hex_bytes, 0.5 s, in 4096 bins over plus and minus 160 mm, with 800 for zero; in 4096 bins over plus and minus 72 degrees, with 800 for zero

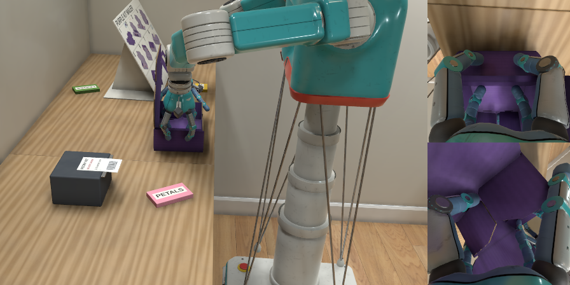R -72 591 1401, 3 64 -76, 2 -76 -64, 76, tips 0 -42 120, 85 0 117, 0 48 123, -69 0 123. L -64 578 1210, -1 100 9, -68 6 -73, 60, tips 0 35 123, 36 0 123, 0 -38 124, -38 0 123. Base. Camera 1433, 3 45 89, 100 -6 0

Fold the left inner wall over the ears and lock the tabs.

8008008008008008004518008008008008008008008008008008008008268468877DC7E6807A168007A380B7B18008008007EF7F87D9800803800800800
